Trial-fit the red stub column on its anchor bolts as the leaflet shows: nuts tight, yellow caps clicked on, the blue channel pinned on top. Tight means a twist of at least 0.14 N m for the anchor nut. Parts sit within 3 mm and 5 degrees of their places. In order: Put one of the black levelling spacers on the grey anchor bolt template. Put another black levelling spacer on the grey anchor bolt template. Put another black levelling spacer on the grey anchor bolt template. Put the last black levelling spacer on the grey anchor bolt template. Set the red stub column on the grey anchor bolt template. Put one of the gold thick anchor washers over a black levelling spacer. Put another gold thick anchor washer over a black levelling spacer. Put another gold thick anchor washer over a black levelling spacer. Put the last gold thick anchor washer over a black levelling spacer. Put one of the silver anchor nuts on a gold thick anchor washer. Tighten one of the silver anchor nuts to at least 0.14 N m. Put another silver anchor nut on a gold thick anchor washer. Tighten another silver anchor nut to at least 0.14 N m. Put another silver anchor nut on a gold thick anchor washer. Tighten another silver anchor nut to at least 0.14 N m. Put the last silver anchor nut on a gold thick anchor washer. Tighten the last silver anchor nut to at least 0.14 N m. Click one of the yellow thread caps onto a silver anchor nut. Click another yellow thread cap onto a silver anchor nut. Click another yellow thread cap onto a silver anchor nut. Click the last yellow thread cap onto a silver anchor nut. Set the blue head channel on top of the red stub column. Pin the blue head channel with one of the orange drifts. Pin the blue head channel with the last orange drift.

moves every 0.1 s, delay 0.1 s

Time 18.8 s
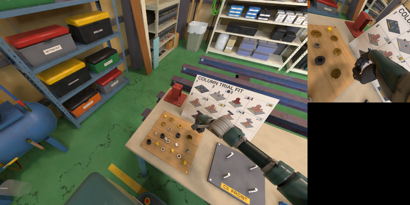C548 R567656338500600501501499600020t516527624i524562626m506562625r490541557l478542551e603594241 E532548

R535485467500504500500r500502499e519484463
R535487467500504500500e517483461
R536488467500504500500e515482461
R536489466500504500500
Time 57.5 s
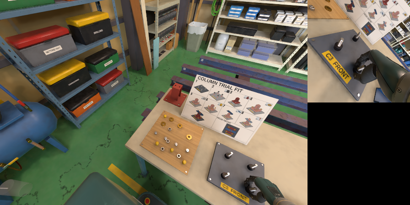C548 R609666266499600503520498598022t514527624i524564626m507565625r490543556l478542551e611567177 E532548

Rt500498500i500503500m500502500
Rt500497500i500503500m500503500
R499499500t501492500i500509500m500508500r500500503l501498502
Ri500510500m500509500r500499504l500499503
Rr500498507l501498506
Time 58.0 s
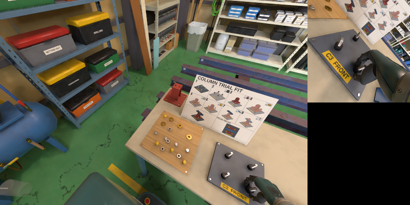C548 R609667266499600502520498598031t514523624i524569626m507569625r490543557l478541552e611567177 E532548

hold
Rt500499500r500501503l500500503
Rr500500502l500500502
Rr500500502l500500502
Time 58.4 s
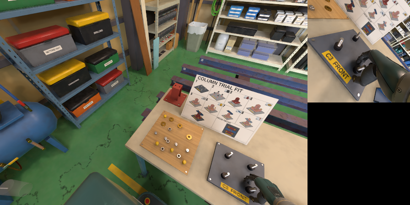C548 R609666266499600502520498598044t515518624i524577626m507576625r490542563l478540557e611567177 E532548

hold
Rr500499501
Rr500499501
hold
E492500
E470501
E437501
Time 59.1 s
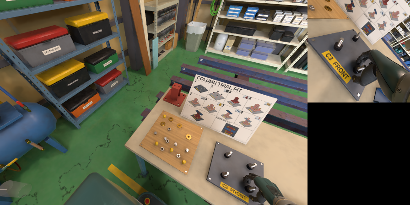C548 R608666268499600502518498598044t515518624i524577626m507576625r490540566l479539559e612567179 E531548

E404502
E379503
E368503
E373503
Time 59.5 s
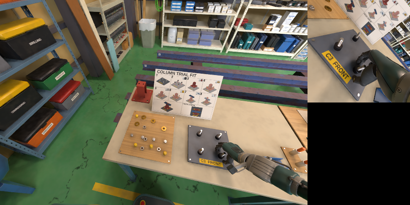C549 R584666308498600502478498597044t515518624i524577626m507576625r490540566l479539559e623567228 E507549

E393502
E426501
hold
hold
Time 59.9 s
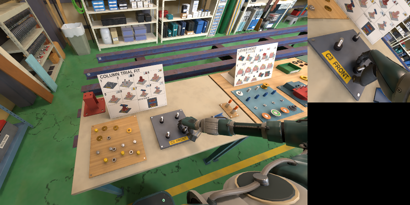C549 R543666337498600501438498579044t515518624i524577626m507576625r490540566l479539559e613567281 E482549

hold
hold
hold
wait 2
R499491499
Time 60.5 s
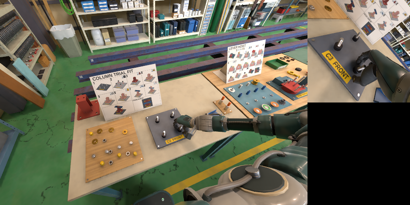C549 R539666339498600501436498577044t515518624i524577626m507576625r490540566l479539559e611567285 E480549

R499481499
R500472498
R499467498
R499467498
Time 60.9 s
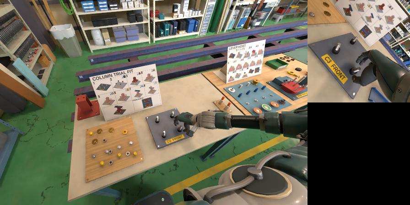C549 R539657339498600501436498577044t515518624i524577626m507576625r490540566l479539559e612563283 E480549

R499471498
R499483499
R499494499
hold
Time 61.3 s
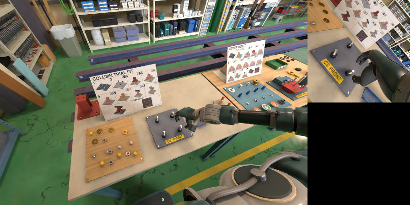C549 R539647339498600501436498577044t515518624i524577626m507576625r490540566l479539559e614557280 E480549

hold
hold
B500504500
B500511500
B500519500
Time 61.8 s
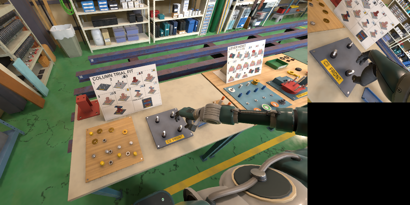C549 R539647339498600501436498576044t515518624i524577626m507576625r490540566l479539559e614557279 E480549

B500528501
B500535501
B500542501
B500548500
